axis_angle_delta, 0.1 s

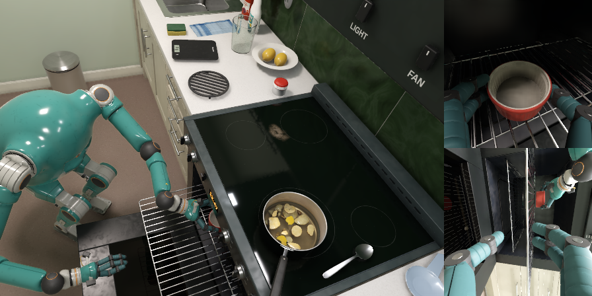R 558 -281 541, 67 71 -22, 15 16 97, 41, tips 0 -30 145, 12 29 147, -12 29 146. L 817 26 595, 84 31 -45, 33 -94 -3, 83, tips 0 52 146, 12 -49 147, -12 -47 147. Camera 975 -590 1764, -18 63 -75, 92 38 10

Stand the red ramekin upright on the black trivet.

right position: 0.0 0.0 0.0; gripper: 4.2; thumb: 0.0 0.0 0.0; index: 0.0 0.0 0.0; middle: 0.0 0.0 0.1
left position: -2.6 -2.1 2.6; rotation: -0.16 -0.81 0.57 0.2; gripper: 6.8; thumb: 0.0 -4.0 -0.8; index: 0.0 3.3 -0.5; middle: 0.0 3.0 -0.5
